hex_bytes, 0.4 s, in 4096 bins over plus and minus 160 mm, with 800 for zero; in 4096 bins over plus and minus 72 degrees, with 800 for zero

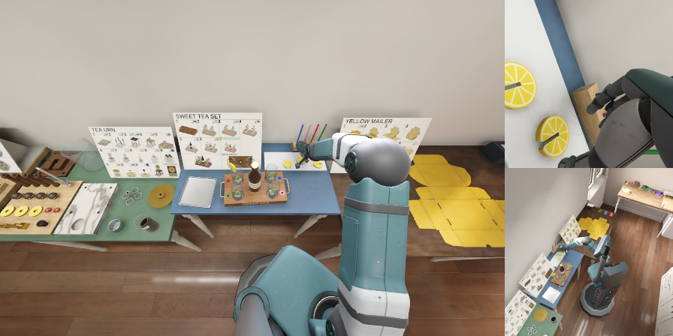R 272 728 546, 33 93 14, -33 -2 94, 43, tips 15 7 124, 15 87 126, 6 43 74. Base. Head 44 57. Camera 792, 0 84 54, 100 0 0

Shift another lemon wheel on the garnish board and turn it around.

81280187E86797C9E48CD800800800800800800800800800800800800800800
